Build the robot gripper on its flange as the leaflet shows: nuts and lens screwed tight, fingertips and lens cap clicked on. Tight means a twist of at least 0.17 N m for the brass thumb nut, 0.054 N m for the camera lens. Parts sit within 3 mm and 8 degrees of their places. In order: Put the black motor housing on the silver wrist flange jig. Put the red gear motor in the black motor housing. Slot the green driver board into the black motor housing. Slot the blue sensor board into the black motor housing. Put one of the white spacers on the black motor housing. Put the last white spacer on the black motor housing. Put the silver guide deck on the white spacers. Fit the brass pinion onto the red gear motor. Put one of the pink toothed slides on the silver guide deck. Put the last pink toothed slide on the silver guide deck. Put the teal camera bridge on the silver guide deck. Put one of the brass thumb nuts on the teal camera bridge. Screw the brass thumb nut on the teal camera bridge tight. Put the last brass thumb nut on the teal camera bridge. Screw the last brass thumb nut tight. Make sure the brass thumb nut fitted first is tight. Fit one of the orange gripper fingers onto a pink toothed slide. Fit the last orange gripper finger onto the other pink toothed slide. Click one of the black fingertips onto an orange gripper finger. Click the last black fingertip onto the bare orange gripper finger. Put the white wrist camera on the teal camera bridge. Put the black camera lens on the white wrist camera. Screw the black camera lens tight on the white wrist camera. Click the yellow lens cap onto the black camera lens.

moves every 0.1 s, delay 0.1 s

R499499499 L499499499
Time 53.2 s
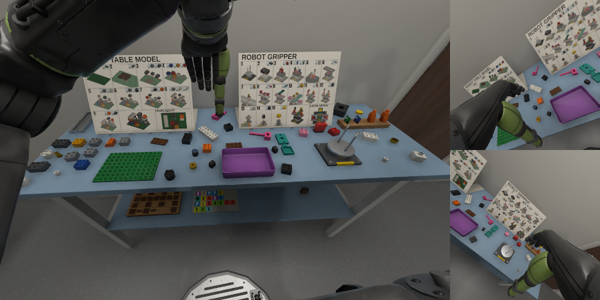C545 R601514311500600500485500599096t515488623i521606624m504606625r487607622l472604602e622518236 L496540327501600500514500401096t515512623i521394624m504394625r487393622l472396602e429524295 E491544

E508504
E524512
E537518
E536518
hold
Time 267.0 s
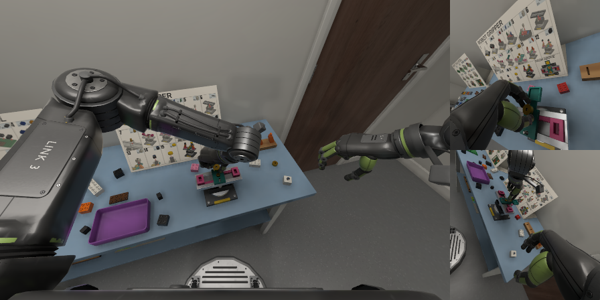C550 R574592306499600501423499564048t515516624i524578625m507578626r490540566l479539559e632552228 L494614326499600500576501434020t515471625i524436625m506436626r490460566l478461560e442541311 E500549

Lt501487496i499504498m500504497r500500498l501499498
Lt502481493i498508497m499508496r500500497
L498499499500508500500t502477491i498511496m499511495l501499497
L498499499500528500500t502477491i498511497r500500497
L497498500500546500500t502476491i498513496m500511495r500500497l500500498e471485494
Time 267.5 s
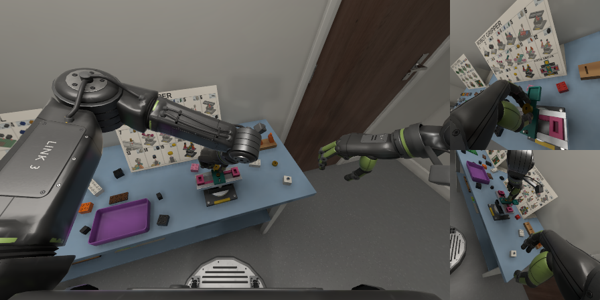C550 R574592306499600501423499564048t515516624i524578625m507578626r490540566l479539559e632552228 L494614326499600500572501431017t515468624i523436625m506437624r491460563l479460558e441540311 E500549

L498498500500552499500m500510496l500500498
L498499500500553499500r499500497l500500498
L499499499500554499500e453492485
L499499499500554500500r500499497l500499498
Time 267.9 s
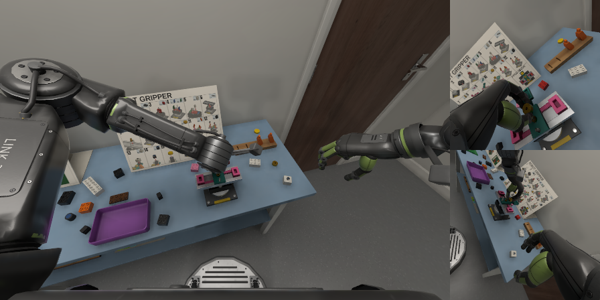C550 R574592306500600501423499564048t515516624i524578625m507578626r490540566l479539559e633552228 L494614327499600500508500400016t516468624i523437625m505438624r490460560l479460555e425536308 E500549

L499499499500554500500e460493481
L499499499499549499500
L499499499499537499500t501476491r500499498l500499498
L500499498500527499500e498485494
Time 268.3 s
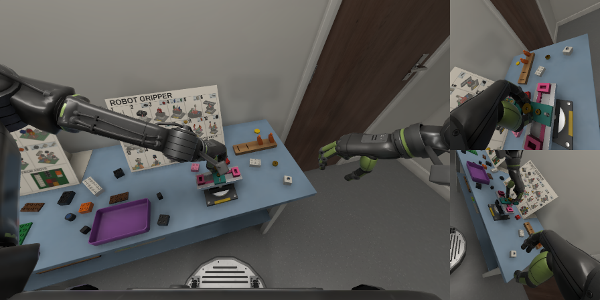C550 R574592306500600501423499564048t515516624i524578625m507578626r490540566l479539559e633552227 L494614326499600501431500428016t516468624i523436625m505438624r490459558l478459553e408531299 E500549

L500500498500523499500t500478492i499512496m501508497
L500500497499523499500t500483494i499509497m501506498r499499499e521467497
L499499498499520500500t501480493i499510497m501507497e522471498
L500499499500516500500t503478492i499511497m500510496
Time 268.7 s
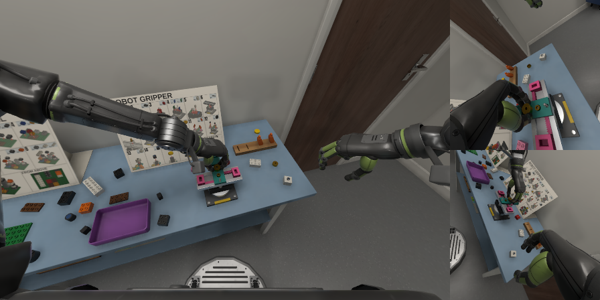C550 R574592305500600501423499564048t515516624i524578625m507578626r490540566l479539559e633552227 L494614326500600500410500457016t513468624i523437625m506437625r490458556l478458551e414520298 E500549

L500499499500514500500t503477491i499512496m499511495r500499500
L500499498500514499500t503478492i499510497m499509497
L500499498500514499500t503476491i498511496m500509496e481537503
L500499498500514500500t504477491
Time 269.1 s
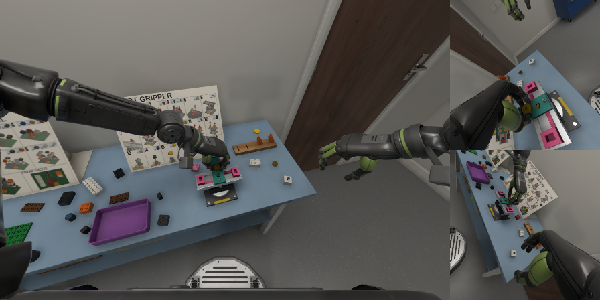C550 R574592305500600501423499564048t515516624i524578625m507578626r490540566l479539559e633552227 L494614327501600501403501476016t513468624i524437625m505438624r490457556l478458551e407531299 E500549

L500499498500514500500i498510497
L500499498500516500500t503478492
L499499498500525500500
L499499498500536500500
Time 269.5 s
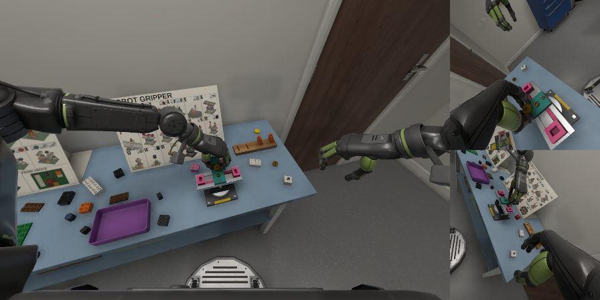C550 R574592305500600501423499564048t515516624i524578625m507578626r490540566l479539559e633552227 L494614327501600501400501500016t514468624i523437625m506438624r490457556l478458551e404542300 E500549

L500499498499544500500e522527515
L500499498499549500500t503480493i499509497m499507497
L499499498500553500500t503478492i499510496m499508497e542513519
L499499498500554500500
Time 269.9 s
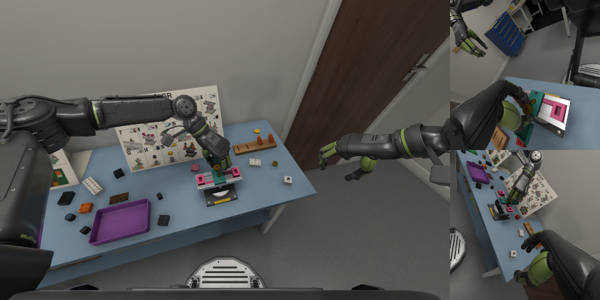C550 R574592305500600501423499564048t515516624i524578625m507578626r490540566l479539559e633552227 L494614327501600500421501562016t514469624i524437625m506438624r490457556l478458551e417552306 E500549

L500499498500554500500
L499499498500554501500t503476491i498511497m500509497e551501511
L499499498500551501500
L499499499500544501500
